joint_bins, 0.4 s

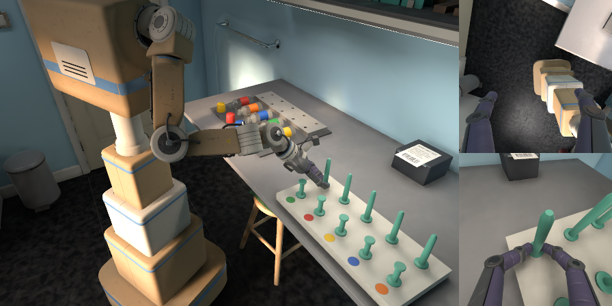R joints -37 15 51 109 -23 -44 137, 183 -674 44, 43 -58 -69, -77 -64 6, 12, tips 0 -12 144, 0 17 147. L joints 104 33 -95 136 -84 10 -77, 272 217 199, 0 0 -100, 0 -100 0, 126, tips 0 75 146, 0 -74 147. Torso joints 651. Base. Camera -564 -919 671, 64 52 -57, 61 -79 -4

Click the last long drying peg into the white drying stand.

125 131 138 141 109 119 145 0 128 117 131 128 142 133 128 129 128 129 128 128 128 255 128 128 128 128 128 128 128 128 128 128
